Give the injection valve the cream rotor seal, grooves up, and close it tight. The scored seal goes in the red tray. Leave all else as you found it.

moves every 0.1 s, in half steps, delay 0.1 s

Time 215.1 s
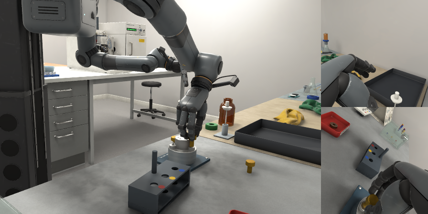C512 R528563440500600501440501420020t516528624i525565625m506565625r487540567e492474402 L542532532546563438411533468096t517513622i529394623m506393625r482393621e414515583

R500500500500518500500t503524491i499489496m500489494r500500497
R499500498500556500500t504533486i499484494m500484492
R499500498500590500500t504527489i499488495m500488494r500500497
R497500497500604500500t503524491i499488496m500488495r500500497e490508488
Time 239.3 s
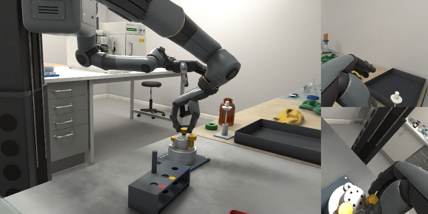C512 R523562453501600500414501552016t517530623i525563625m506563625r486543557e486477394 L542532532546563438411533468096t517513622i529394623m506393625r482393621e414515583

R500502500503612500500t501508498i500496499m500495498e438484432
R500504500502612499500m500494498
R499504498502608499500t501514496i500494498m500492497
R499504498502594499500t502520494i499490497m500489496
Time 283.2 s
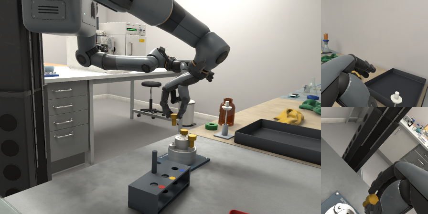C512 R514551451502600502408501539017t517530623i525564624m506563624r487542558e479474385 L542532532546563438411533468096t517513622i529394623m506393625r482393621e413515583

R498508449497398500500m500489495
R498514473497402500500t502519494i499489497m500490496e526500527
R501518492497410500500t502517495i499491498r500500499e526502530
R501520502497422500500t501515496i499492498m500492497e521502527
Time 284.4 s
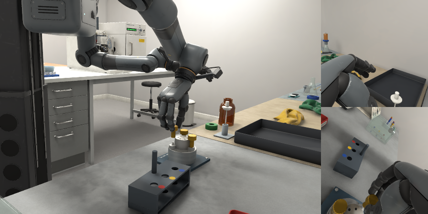C512 R514557442500600501432501427019t517528623i525564625m506564625r487542558e489471394 L542532532546563438411533468096t517513622i529394623m506393625r482393621e413515583

R497504500t500504499i500498499m500498499
R497508500t500508499i500497499m500496499r500500501
R500510500t501510497i500496498m500495498r500500498
R500512500t501511497i500495498
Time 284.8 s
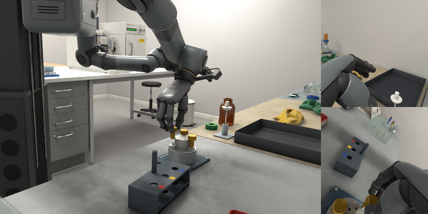C512 R513558442500600501432501427018t517529623i525564624m506564624r487542561e489472395 L542532532546563438411533468096t517513622i529394623m506393625r482393621e413515583

R501512502t501509498i500496499r500501497
R501510502t501510498i500495499m500495498
R500510500t502515496i499493498m500492497r500501498
R500510500t501514496m500493497
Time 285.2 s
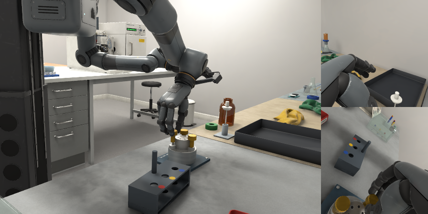C512 R514561442500600501432501427017t517529623i525564624m506563624r487542558e489473396 L542532532546563438411533468096t517513622i529394623m506393625r482393621e413515583

R500510500t501511497i500495499m500494498
R499508498t501509497i500496499m500495498
Rt501508498m500496499
Rt501507498i500497499m500497499
Rt501510498i500496499m500496499
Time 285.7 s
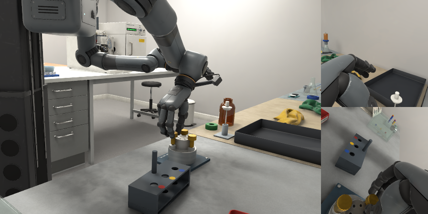C512 R514562443500600501432501427017t517529623i525563624m506563624r486543557e489474396 L542532532546563438411533468096t517513622i529394623m506393625r482393621e413515583

Rt501513497i500495499m500495498
R499502498500514500500t502521493i499491497m500491496
R499502498500546500500t503529488i499486495m500487494
R500502497500576500500t503528489
R499500498500596500500
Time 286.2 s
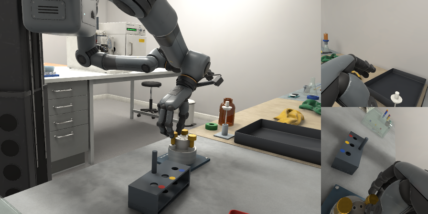C512 R514562442501600501421501438016t517530623i525563624m506563624r486543557e488475396 L542532533546563438411533468096t517513622i529394623m506393625r482393621e413515583

R497500497500608500500e474502467
R497502497501610502500t504525491i499488496m500487495
R497502500501610502500t504522492i499490497m500489496
R497500500502610499500t504519494i499492498m500490497
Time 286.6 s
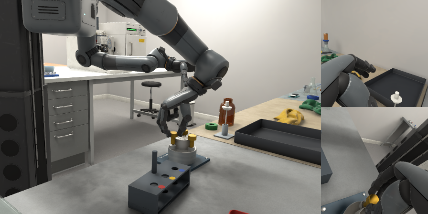C512 R514562442501600501401501510015t516530623i525562624m506563624r486543557e482475389 L542532532546563438411533468096t517513622i529394623m506393625r482393621e414515583

R497502500502610499500t503517495i499493498m500492497e442480442
R497502500500610500500t503514496i500494498
R497502500500610500500t502512497i500495499m500494498
R497502500502612499500t502511497
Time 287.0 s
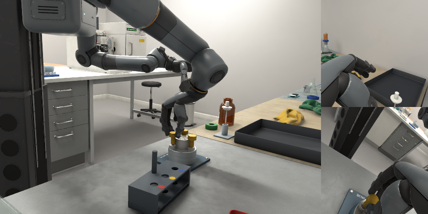C512 R514562442501600500441501581016t516530623i525563624m506563624r486543557e470472377 L542532532546563438411533468096t517513622i529394623m506393625r482393621e414515583

R499502498502602499500t502514496i500494498m500493497
R499502498502584499500t502516495i499493498e459468474
R499504498502570499500m500492497
R498502501500564500500t503520494i499490497m500490496e447512482
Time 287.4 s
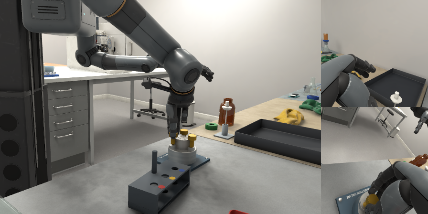C512 R514562442501600500511500599017t517530623i525563624m506563624r486543557e458466369 L542532532546563438411533468096t517513622i529394623m506393625r482393621e414515583

R497502503500564500500t503522492i499489496m500488495e426552487
R497502503500566497500t503523492i499489496
R497502503500568497500i499490497m500489496
R498502504500580497500
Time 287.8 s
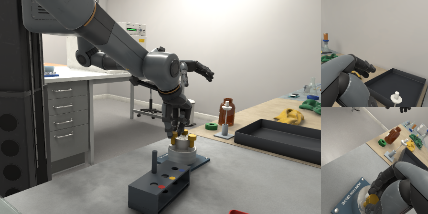C512 R514562442500600500557500582016t516530623i525562624m506563624r486543557e445473366 L542532532546563438411533468096t517513622i529394623m506393625r482393621e414515583

R501502504499598498500
R501500502499608498500t504521493i499491497m500490496
R501500502499612498500t504518494i499492497
R503502500499612498500t504516495i499493498m500491497
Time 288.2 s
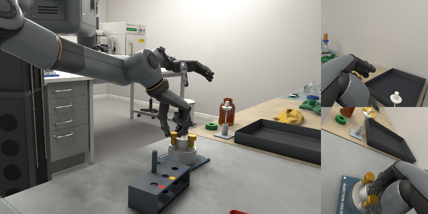C512 R514562442500600500596500527016t516530623i525562624m506563624r486543557e424497376 L542532532546563438411533468096t517513622i529394623m506393625r482393621e414515583

R503500500499612498500t503515496m500492497
R502500499499612498500t503516495e506578629
R503500500500612500500
R503500500498612501500t502515495i500493498e540548629
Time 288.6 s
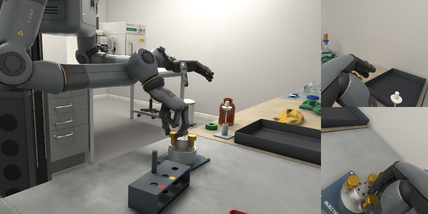C512 R514562442501600500584500446016t517530623i525563624m506563624r486543557e418518403 L542532532546563438411533468096t517513622i529394623m506393625r482393621e414515583

R502500499498610501500t502516495e556530613
R500500500497576500500t502518495i499492498m500492497
R498500501498532501500t503521493i499491497m500491496
Rm500490496
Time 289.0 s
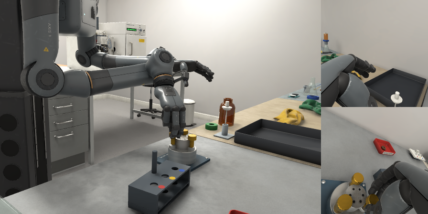C512 R514563442501600500526500403016t517530623i525563624m506563624r486543557e427526426 L542532533546563438411533468096t517513622i529394623m506393625r482393621e413515583

R500500500t503519494
Rt502517495i499492498m500491497
Rt501508498i500496499m500496499
R500500500500498500500t500500499i500501500m500501500
R500500500500466500500t500499500i500501500
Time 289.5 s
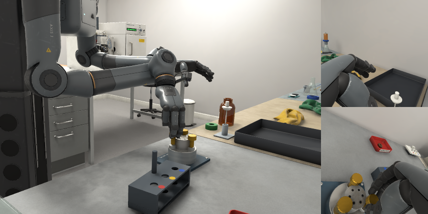C512 R514563442500600500523500403016t517530623i525563625m506563624r486543557e428526427 L542532532546563438411533468096t517513622i529394623m506393625r482393621e414515583

R500502500500424500500t500499500i500502500m500502500e468484414
R497500500500400500500t500498500i500502500m500502500
R497500500500392500500t500498500i500503500m500502500e464452373
R497500500502390499500t500498500i500502500
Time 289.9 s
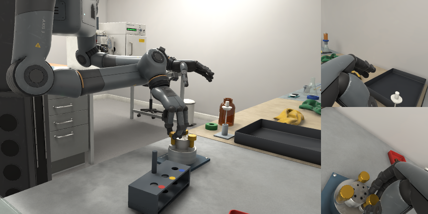C512 R514563442500600499565500424021t517527623i525565625m506565625r486543557e422522412 L542532532546563438411533468096t517513622i529394623m506393625r482393621e414515583

R498500501502390499500i500502500m500502500r500499502e490422372
R500498500502390499500r500499505
R499498498501390502500r500499505
R500498500501390502500m500501500r500499506e567376397
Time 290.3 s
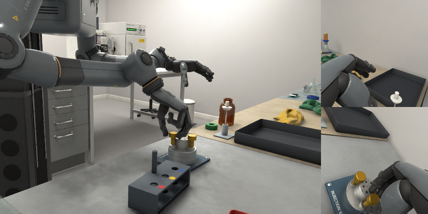C512 R513563442500600499600500497025t517526623i525568625m506568625r487542559e420506385 L542532532546563438411533468096t517513622i529394623m506393625r482393621e414515583

R500498500503390500500r500499505
R502496496503404500500
R503496495503424500500
R505498496500434500500r500500501
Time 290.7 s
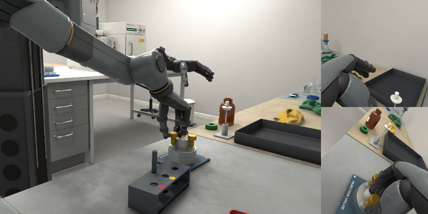C512 R513563443501600499572500570026t517526623i525568625m506569625r487541565e438480367 L542532532546563438411533468096t517513622i529394623m506393625r482393621e413515583

R505498496500438500500
R503498495501438502500
R503498497501438502500
R501496502500436500500
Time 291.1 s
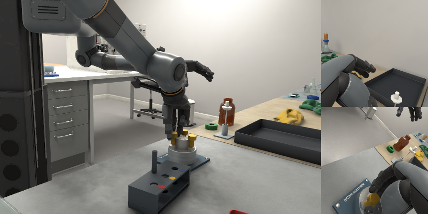C512 R513563442501600499532500595026t517526623i525568625m506569625r487541566e454465367 L542532532546563438411533468096t517513622i529394623m506393625r482393621e413515583

R501496502498422501500
R501496502500402503500
R503498503501392502500
R505498503501390502500
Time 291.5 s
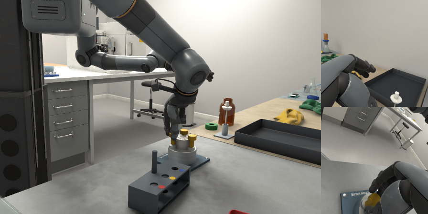C512 R513563441502600500473501596026t517526623i525568625m506569625r487541566e464468372 L542532532546563438411533468096t517513622i529394623m506393625r482393621e413515583

R504498502498388501500
R504498502498388501500e566518562
R504498502497388500500
R504498502497388500500
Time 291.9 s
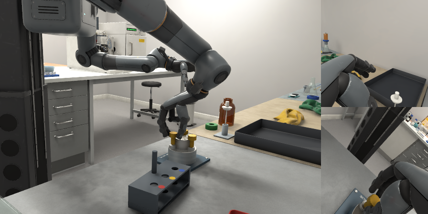C512 R514563442501600502411500545026t517526623i525568625m506569625r487541566e477474383 L542532532546563438411533468096t517513622i529394623m506393625r482393621e413515583

R501498502497390500500e542504548
R503498503497390500500
R503498503497388500500
R503498503497390500500e522490526
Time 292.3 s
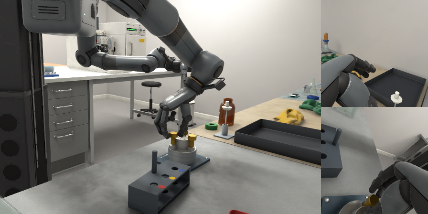C512 R514563442500600502407501464026t517526623i525568625m506569625r487541566e486475393 L542532532546563438411533468096t517513622i529394623m506393625r482393621e413515583

R503498503499422498500
R503498503499466498500
hold
hold
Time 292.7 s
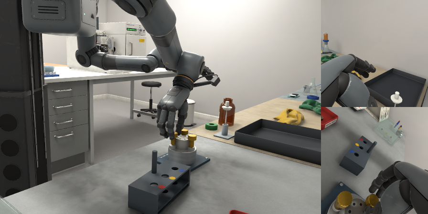C512 R514563442500600501440501420026t517525623i525568625m506569625r487541566e489474397 L542532532546563438411533468096t517513622i529394623m506393625r482393621e414515583

hold
hold
Rt500503500i500496500m500496500
R500500500500502500500t500504500i500495500m500495500
R500500500m500495500
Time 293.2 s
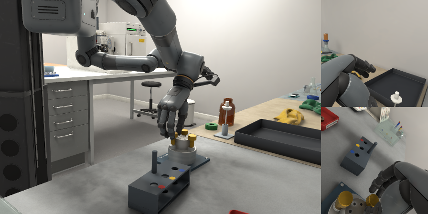C512 R514563442500600501440501420025t517526623i525568625m506568625r487541566e489474397 L542532532546563438411533468096t517513622i529394623m506393625r482393621e414515583

R500500500500510500500t500499500i500499500m500499500
R499500498500544500500t502519494i499491497m500491496r500500499
R499500498500582500500t504538483i498481493m500482491r500500497
R499500498500602500500t506545475i498476490m500478488e482508479
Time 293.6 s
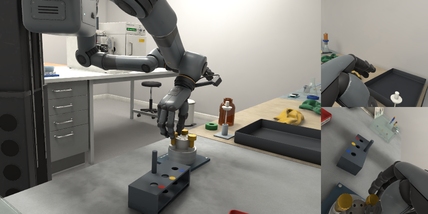C512 R514563442500600501429501430019t517529623i525564624m506564624r487541566e489474396 L542532532546563438411533468096t517513622i529394623m506393625r482393621e414515583

R497500497500608500500t506542477i498478490m500479489r500500497
R496498498502610499500t507539480i498479491m500479490r500500497
R496498498502610499500t507534484i499482493m500482492e461492452
R496500501500608500500t506529488i499485495m500485494r500500497
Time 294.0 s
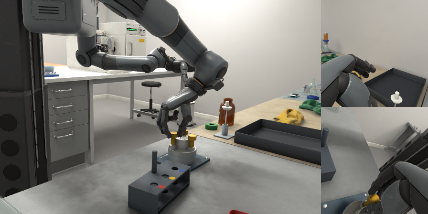C512 R514563442501600500400501503015t515531622i525562624m506564624r487541562e483476390 L542532532546563438411533468096t517513622i529394623m506393625r482393621e414515583

R497500503500608500500t505522492i499489496m500488495r500500497
R496500501502610499500t504515496i499493498m500492497
R497500500502610499500t503510497i500495498m500494498r500501497e436472444
R498500501502608499500t503507498i500496499m500496499
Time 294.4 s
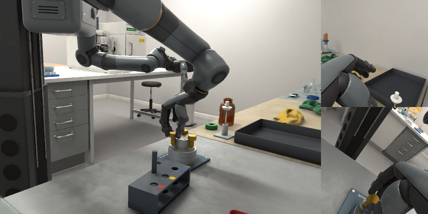C512 R514563442501600500435501576016t516530623i525562624m506564624r487541559e471473378 L542532532546563438411533468096t517513622i529394623m506393625r482393621e414515583

R500502500500606500500t503506499i500497499
R499500498500590500500t502511498i499494499m500494498r500501500
R499500498500572497500t502520494i499489497m500490496
R498502501500562497500t503527490i499485495m500486494
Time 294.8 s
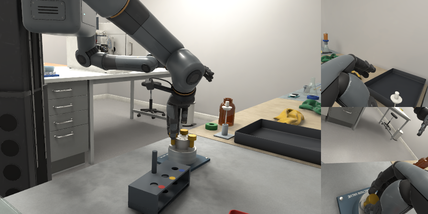C512 R514562442500600500506500600017t518530623i525564624m506564625r487542557e459466369 L542532532546563438411533468096t517513622i529394623m506393625r482393621e414515583

R500502503502560499500t503523491i499486495m500487494e443528486
R500500503500562500500t502520493i499489496m500489496e421564491
R500500503500564500500t502517494i499491497m500492497r500501499
R498500504499570498500t502516495i499492497
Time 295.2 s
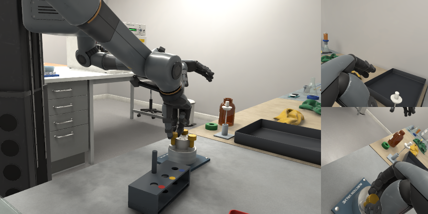C512 R514562442500600500551500586016t517530623i525563624m506563624r487542557e447471366 L542532532546563438411533468096t517513622i529394623m506393625r482393621e414515583

R500502506499586498500t502514496i499493498m500493497
R500500503500604497500t502513496i500494498m500494497
R500500500500612497500m500494498
R503500500499612498500m500493497
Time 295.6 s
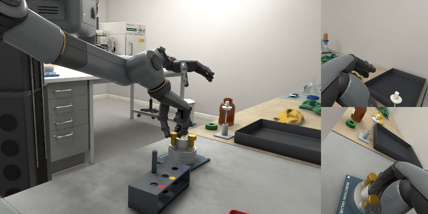C512 R514563442500600500592500539017t516530623i525562624m506564624r486543556e427493374 L542532532546563438411533468096t517513622i529394623m506393625r482393621e414515583

R503500500498612501500t503518494i499490497m500490496e470604621
R503500500498612501500t503522492i499488496m500488495
R503500500497612500500t503523492
R502500499497610500500i499488496e532554629
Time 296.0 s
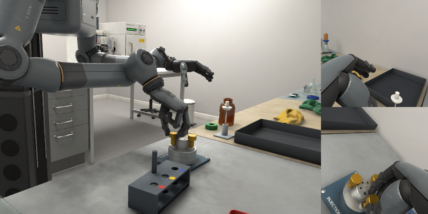C512 R514563442500600500590500456016t517530623i525562624m506563624r486543556e418516399 L542532533546563438411533468096t517513622i529394623m506393625r482393621e413515583

R502500499500610500500e550536616
R502500499500598500500t503522493i499489497m500490496e552522597
R500498500498558501500t503520493i499490497
Rt503518494i499491497m500492497
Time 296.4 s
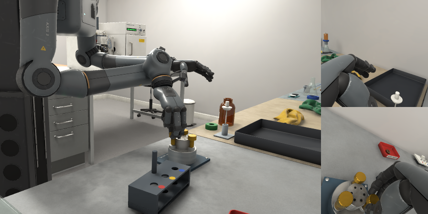C512 R514563442501600500531500405016t517530623i525562624m506563624r486543556e426525424 L542532533546563438411533468096t517513622i529394623m506393625r482393621e413515583

R498500501500502500500t502515496i499493498m500493498
Rt502512497i500494498m500494498
Rt502510497i500495498m500495498
Rt501507498i500496499m500496499
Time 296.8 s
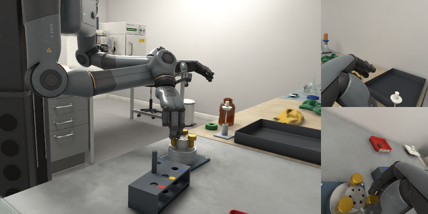C512 R514563442500600500522500402017t517530623i525563624m506564625r486543556e428526427 L542532532546563438411533468096t517513622i529394623m506393625r482393621e414515583

R499500498500498500500t500502500i500499500m500499500
R499500498500488500500t500499500i500501500m500501500
R500500500500450500500t500499500i500501500
R500500500500412500500t500499500i500502500m500502500e465478398
R497500500500396500500t500498500i500502500m500502500
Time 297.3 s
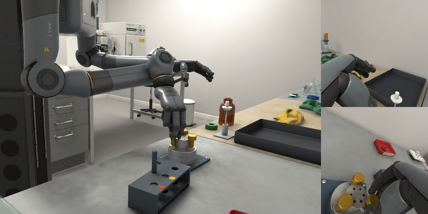C512 R514563442500600499538499408020t517528624i525564625m506565625r486543556e426525422 L542532533546563438411533468096t517513622i529394623m506393625r482393621e414515583

R496500498501390502500t500497500i500503500m500504500
R497500500501388502500m500503500e480430369
R498500501502388499500i500502500r500499502
R498498501502388499500r500499505e520400380
